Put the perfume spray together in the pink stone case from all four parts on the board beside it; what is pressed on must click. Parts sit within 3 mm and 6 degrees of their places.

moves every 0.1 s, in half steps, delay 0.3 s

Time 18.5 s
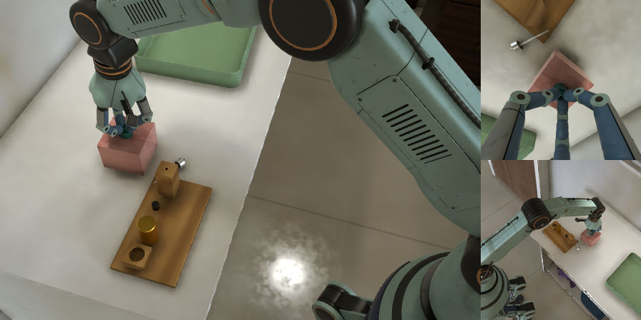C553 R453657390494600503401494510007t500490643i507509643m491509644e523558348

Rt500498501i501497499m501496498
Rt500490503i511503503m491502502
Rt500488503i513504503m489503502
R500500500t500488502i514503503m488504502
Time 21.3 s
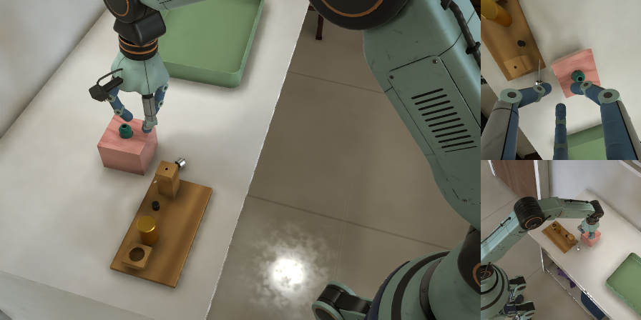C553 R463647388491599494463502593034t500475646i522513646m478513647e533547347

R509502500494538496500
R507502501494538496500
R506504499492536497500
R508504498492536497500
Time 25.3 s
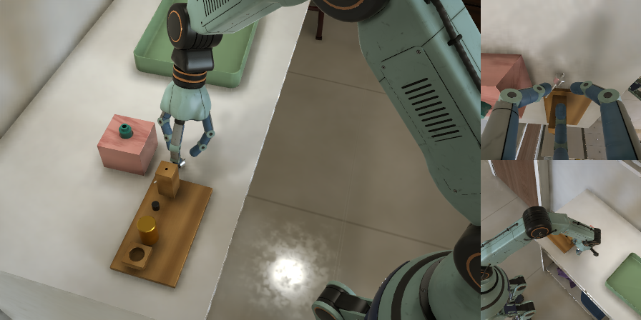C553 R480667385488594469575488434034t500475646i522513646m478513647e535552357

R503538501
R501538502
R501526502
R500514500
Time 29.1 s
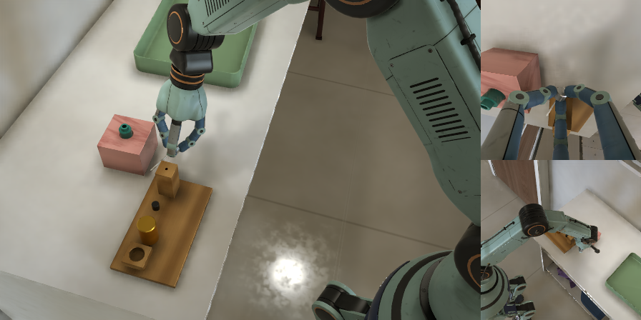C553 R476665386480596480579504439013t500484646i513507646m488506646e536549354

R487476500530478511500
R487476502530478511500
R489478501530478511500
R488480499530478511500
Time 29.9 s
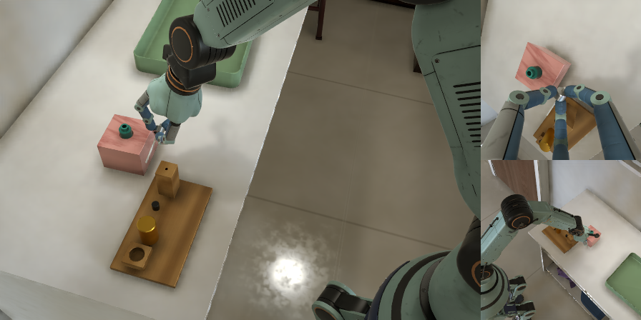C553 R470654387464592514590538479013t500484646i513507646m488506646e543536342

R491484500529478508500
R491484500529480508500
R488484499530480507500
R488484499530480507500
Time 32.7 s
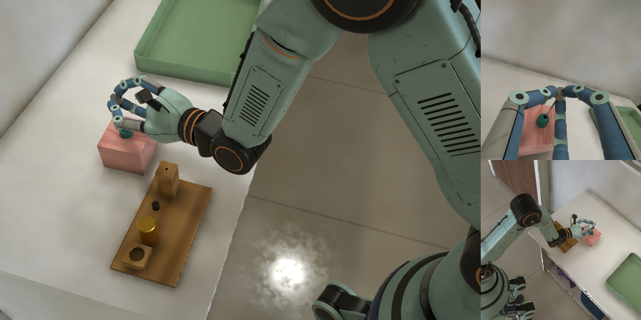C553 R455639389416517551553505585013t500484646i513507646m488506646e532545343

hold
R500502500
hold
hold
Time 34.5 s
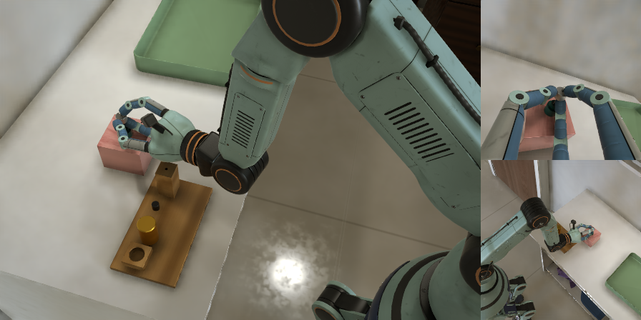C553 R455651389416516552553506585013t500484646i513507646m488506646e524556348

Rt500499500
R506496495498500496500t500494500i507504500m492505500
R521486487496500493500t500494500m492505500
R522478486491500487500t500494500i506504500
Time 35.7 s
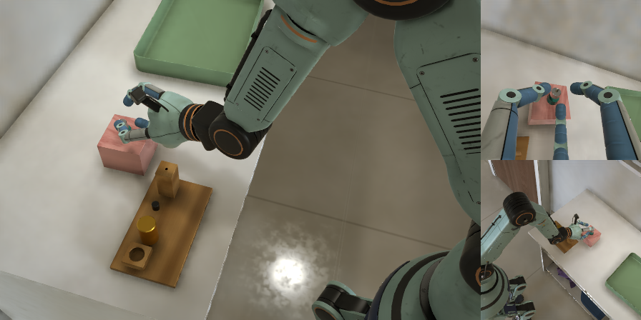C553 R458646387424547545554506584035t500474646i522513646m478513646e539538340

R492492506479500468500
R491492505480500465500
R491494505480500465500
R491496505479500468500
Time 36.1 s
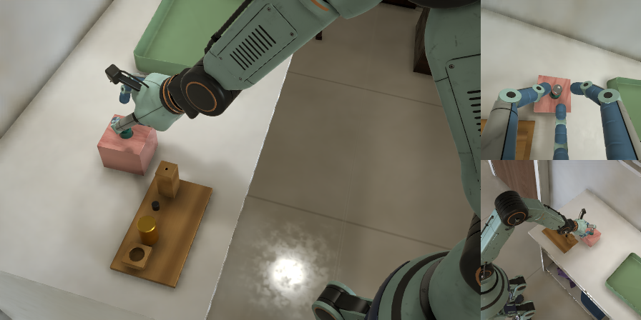C553 R457644387438570536555506583035t500474646i522513646m477513646e544534337

R489496505479500468500
R489496505481500467500
R489498505481502467500
R490502507481502467500
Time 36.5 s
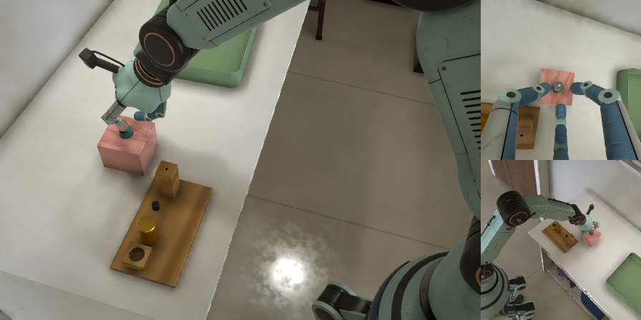C553 R456643388458588524557505582035t500474646i522513646m477513646e542536338

R490504507481500467500
R489508505483500471500
R489516505486502476500
R493518504491502482500
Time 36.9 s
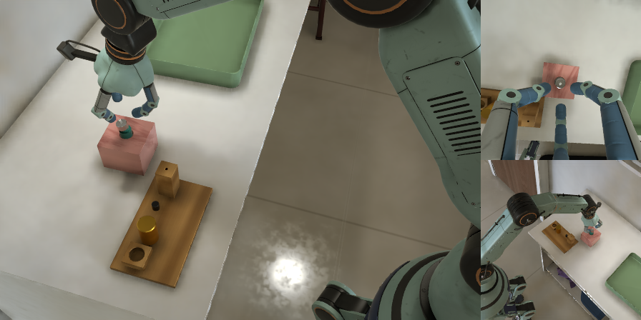C553 R454643389481598511558503581035t500474646i522513646m477513646e533544343

hold
hold
hold
hold
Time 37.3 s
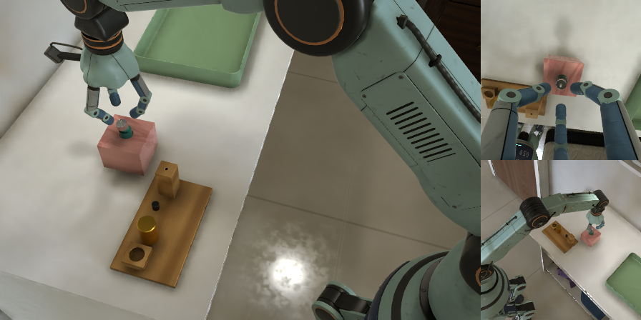C553 R453645390500600500559500581035t500474646i522513646m477513646e524556348

R498520501t500502499i497499499m503498499
R496538502500498500500t500508497i489494496m511494495
R498540501t500504500i497498500m504498500
R500530500i499499501m502499501
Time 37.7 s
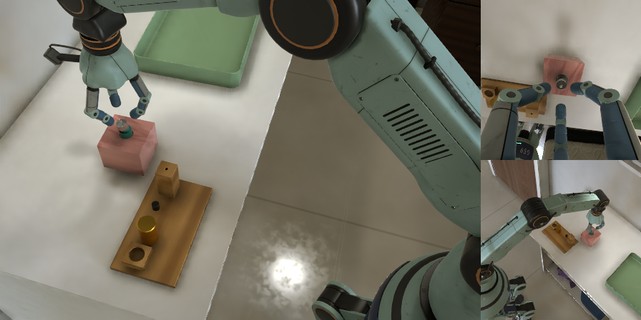C553 R453646390500600500559500581035t500474646i522513646m477513646e524557348

R500516500t500500502i500500503m499500503
Rt500502501i498499501m502499501
Rt500504500i497498500m503498500
Rt500504500i495497500m504497500
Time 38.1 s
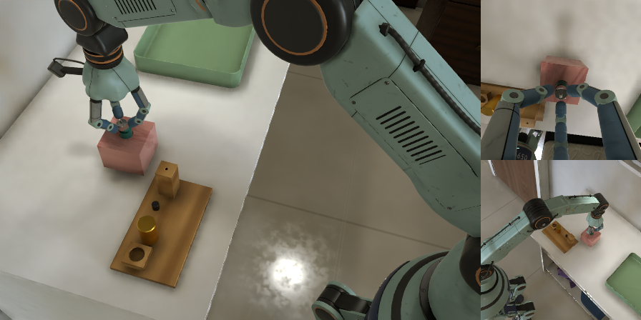C553 R452653390500600500558500581024t500479646i517510645m483510645e522560349

Rt500505500m504498500
Rt500501500i499499500m501499500
Rt500511494i486492491m514492491
Rt500521488i474485480m526485481
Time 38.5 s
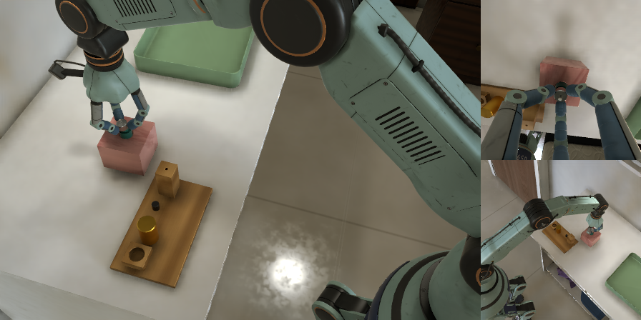C553 R452654390500600500558500581019t500482646i515509647m485509647e522560349

Rt500526483i468481472m533481472
R502498499i469482474m531482474
R503496501i470483476
R503496501
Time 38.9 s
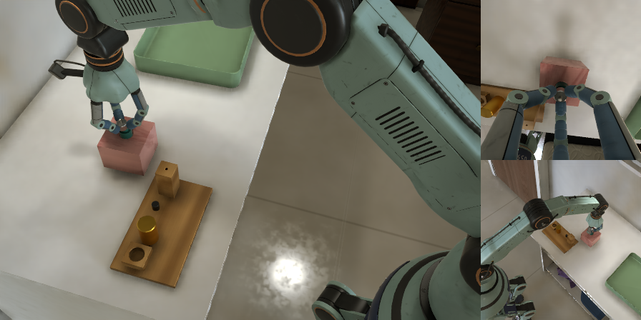C553 R452654390500600500558500581015t500484646i513507646m487508646e522560349

Rt500524485
hold
hold
R501502502495500503500
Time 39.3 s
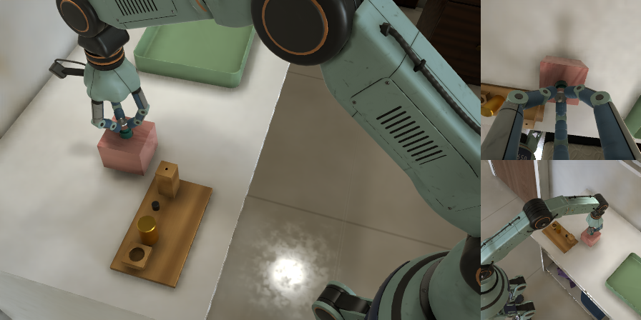C553 R453653390500600500559500581014t500485645i512507645m487508645e522559349

R500504504492500506500
R500506504
R501508502
hold
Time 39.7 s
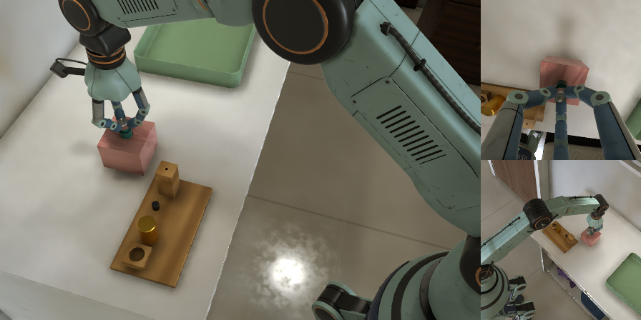C553 R453653390499600498559503581014t500485645i512507645m487508645e522560349

R500504500
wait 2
R500502500
R500500500
R502500499
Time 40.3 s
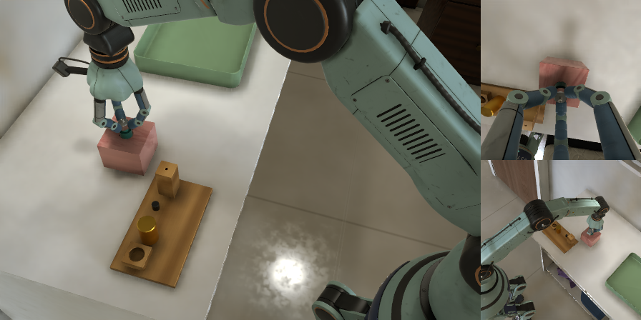C553 R453654391497600496558505581014t500485645i512507645m487508645e523560350

Rm531480474
R500502500
R500504500
R500506500
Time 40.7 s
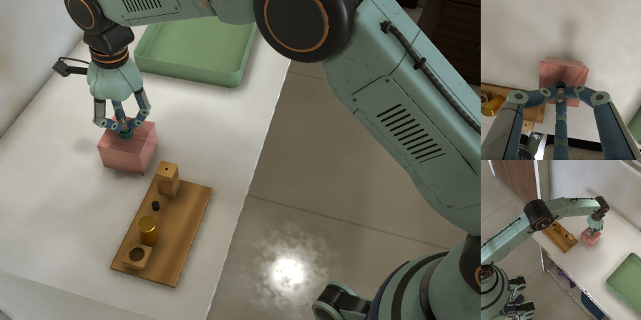C553 R453654391497600496558505581014t500485645i512507645m487508645e523560350

R500504500
hold
hold
R500508500
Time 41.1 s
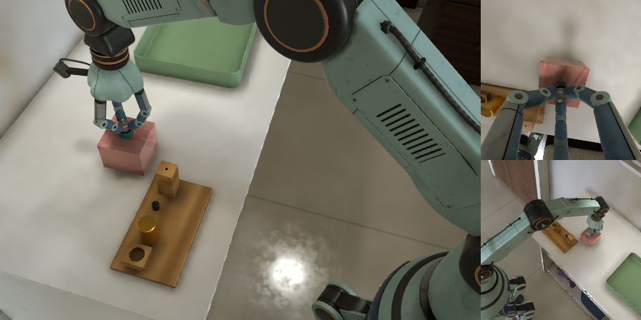C553 R453655391497600496558505581014t500485645i512507645m487508645e523560350

R500514500
R500518500
R502522499
hold
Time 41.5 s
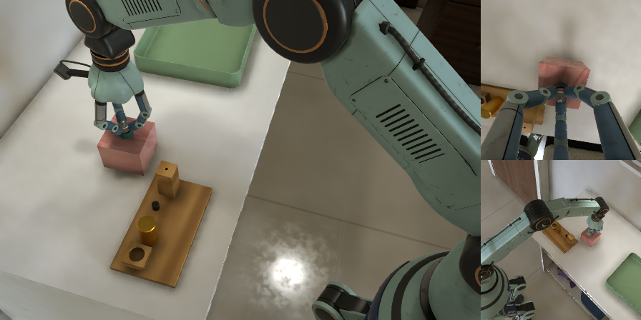C553 R453656391497600496558505581014t500485645i512507645m487508645e523560350

Ri471483478
hold
hold
R500506500
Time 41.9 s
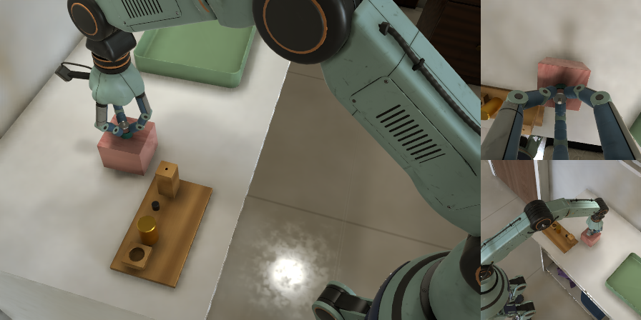C553 R453657391497600497558505581013t500484645i512507644m487507645e522560350

R500500500t500519490i477487485m524486483
R499498498t500507497i492495496m509495496
Rt500499500i501500500m499500500
Rt500497500i502501500m498501500
R500502500i502501499
hold
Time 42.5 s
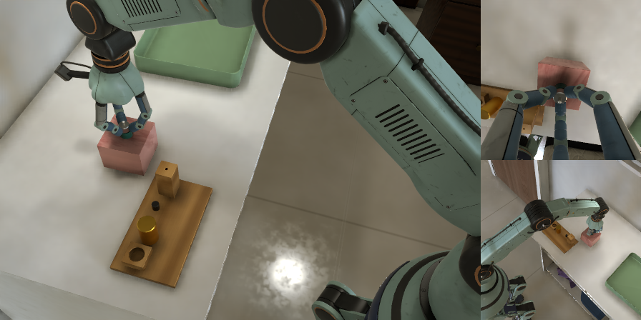C553 R453656391497600496558504581014t500484645i512507645m486507645e523560350

Rm499500500
hold
R500496500t500501500
R500472500
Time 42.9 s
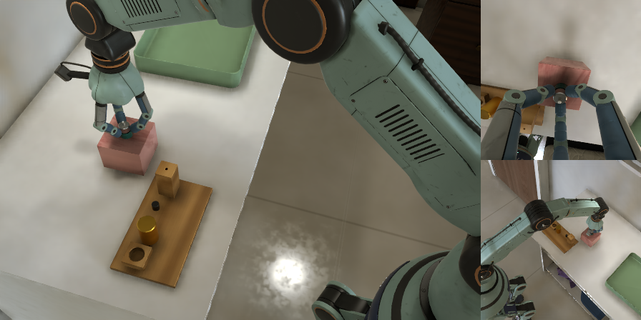C553 R453656391497600496558504581020t500481645i515508644m484509645e523560350

R504450494i501501501
R519450463t500499500m499501500
R535462428501500497500t500498501i503502502
R544478406503500496500t500497501m498502501
R550496399503500496500
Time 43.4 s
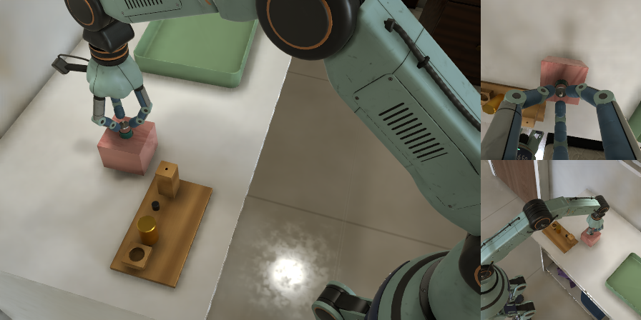C553 R453651390497600496558505581020t500482645i515508644m483509646e524558349

R545520408503500496500i502501501
R540544419t500499500
R528568441501500497500i501501500
R518578464
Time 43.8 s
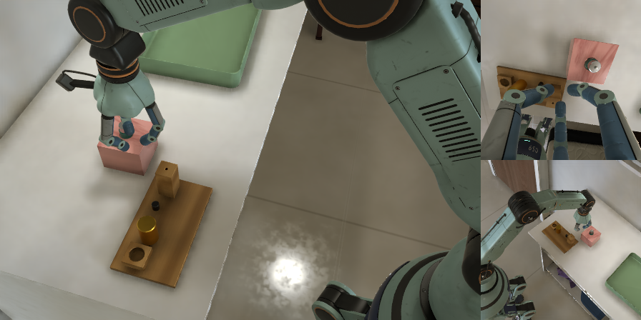C553 R462646372498600498558502581025t500479646i518510646m482510646e532543339

R509572482
R504554491
R503530496
hold
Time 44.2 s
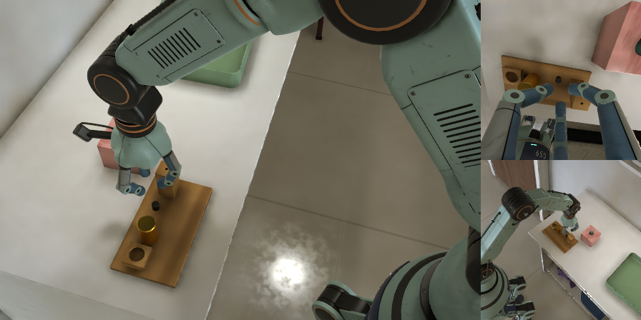C553 R469659359500600500559500581027t500478646i519511647m482510646e531542335

hold
hold
R501518502
R501534502t500504500i496498500m504498500
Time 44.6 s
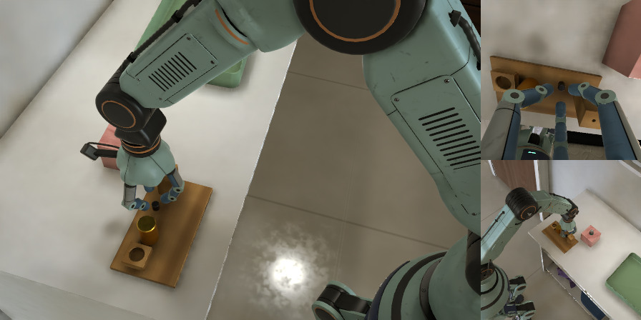C553 R469666358500600500559500581027t500478646i519511646m482510646e529545336

R501536502
R501528502t500504500i496498500m504498500
R500516500t500504500i496497500m504498500
Rt500504500i496497500m504498500
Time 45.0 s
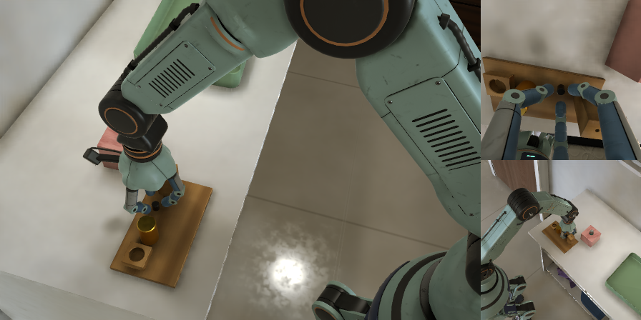C553 R469671358500600499559500581024t500480646i517510647m483510647e527546336

Rt500504500i496497500m504497500
Rt500504500i495497500m504497500
Rt500501500i499500500m501499500
Rt500507496i490494494m510494494
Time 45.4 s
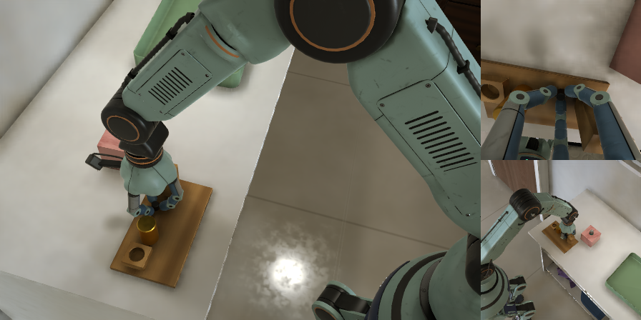C553 R469674358500600500559500581013t500485646i513507647m487507647e525548337

Rt500515491i480489486m520489486
Rt500520488i474485480m526485480
R500496500m525486481
R500478500500502500500i476486482
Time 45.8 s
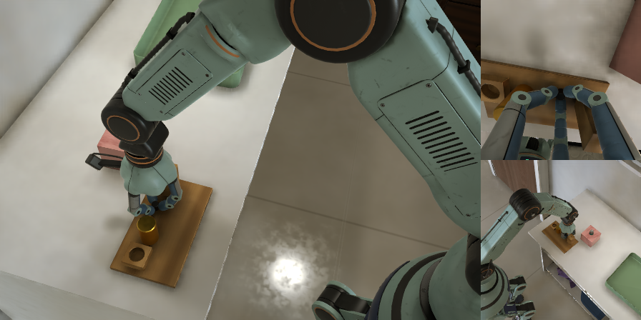C553 R469674358500600500559500581010t500487646i511506646m489506647e525548337

R501456502
R496430509
R492412520
R481410539
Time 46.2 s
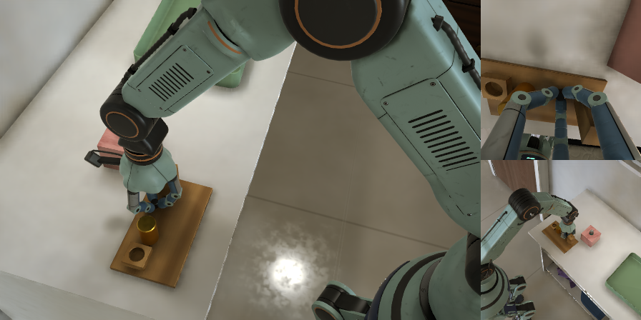C553 R469671358500600500559500581008t500487646i510505646m490506646e526547337

R471424557
R462450575
R457472587
R456492590
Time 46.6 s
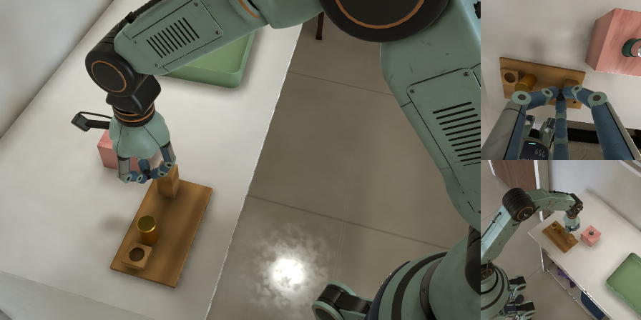C553 R467653364500600500559500581008t500487646i510505646m490506646e532541336

R458502586
R467508568
R477510543
R488506522i476487483m523485482
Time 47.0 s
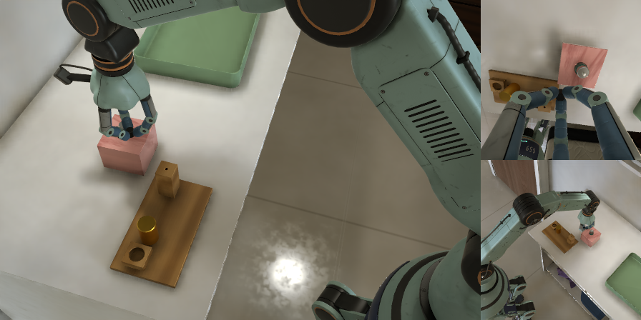C553 R457647382500600499559501581008t500487646i510505646m490506646e528549343

hold
R500500500503500501500
hold
hold
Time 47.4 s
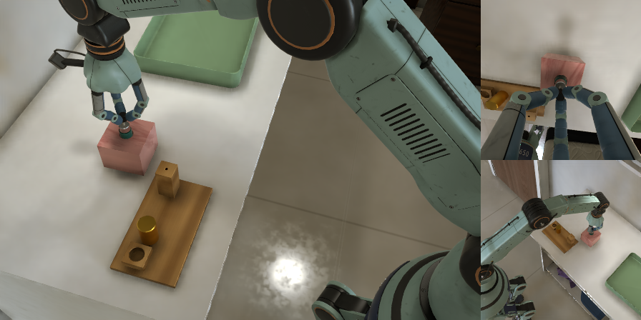C553 R453649391500600499559500581008t500487646i510505646m490506646e524558348

R498504501497500499500
R496506500496500496500
hold
hold
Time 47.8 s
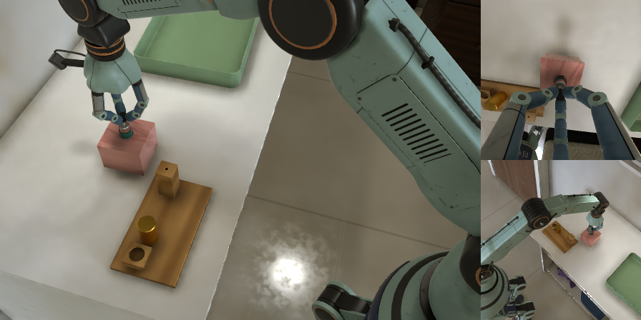C553 R453649391500600500559500581008t500487646i510505646m490506646e524557348

R500500500
hold
hold
R500502500
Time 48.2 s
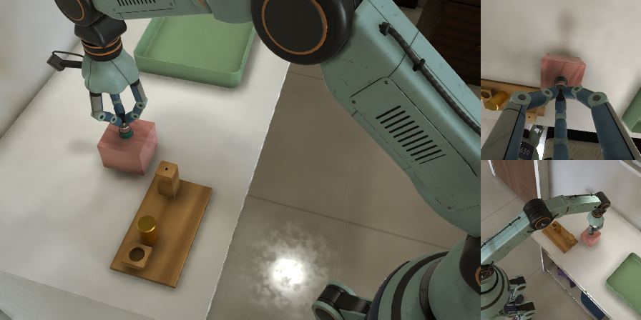C553 R453649391502600498559500581008t500487646i510505646m490506646e522560349

R500504500
R500506500498500501500
R500508500
hold
hold
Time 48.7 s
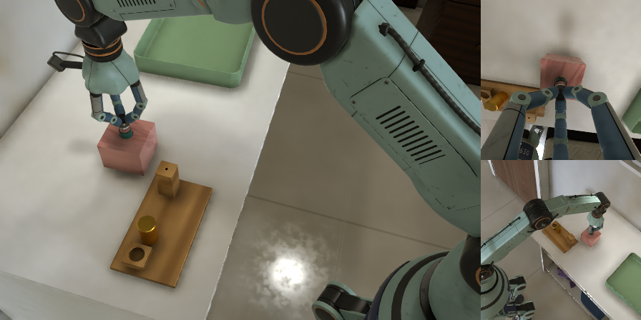C553 R453650391502600498559500581008t500487646i510505646m490506646e522560349

hold
R500500500
hold
R500500500
R502500499
R502502499
R500504500
R500506500
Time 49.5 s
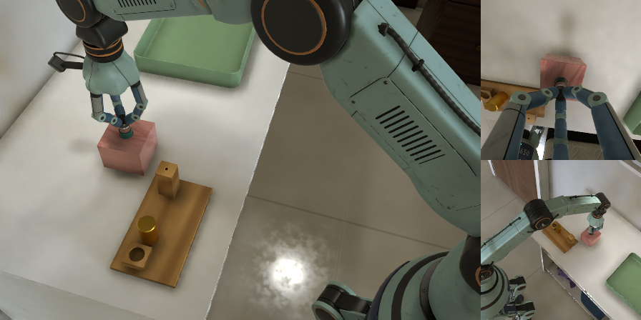C553 R453650391502600497559501581008t500487646i510505646m490506646e522560349

R500506500
hold
hold
R500510500
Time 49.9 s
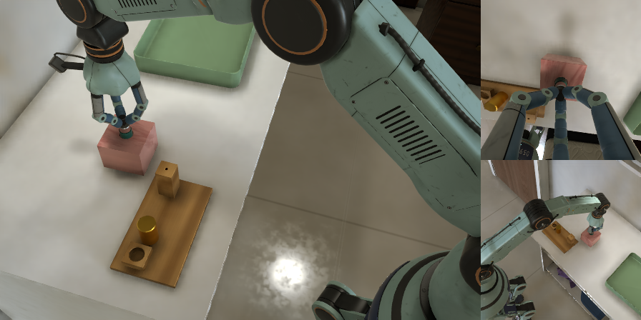C553 R453651391502600498559501581008t500487646i510505646m490506646e522560349

R500514500
R500518500i478487484
R500520500
hold
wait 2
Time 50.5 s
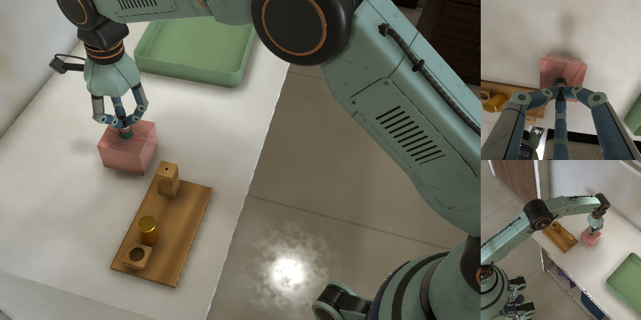C553 R453651391501600498559501581007t500488645i510505645m490506646e522560350

R500504500
R500500500t500515492i483490489m518488488
R498500501t500505498i494496497m507496497
Rt500499500i501500500m499500500
R500500500t500497500i502501500m498501500
Rt500495499i504502499m496502499
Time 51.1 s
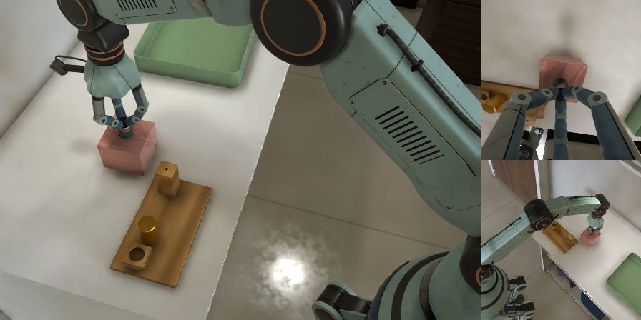C553 R453652391502600497559501581008t500487646i510505645m490506646e522560350

Rt500492500i507505500m493504500
Ri507505500m493504500
Rt500497501i505503501m495503501
R500496500t500494501i507504501m494504501
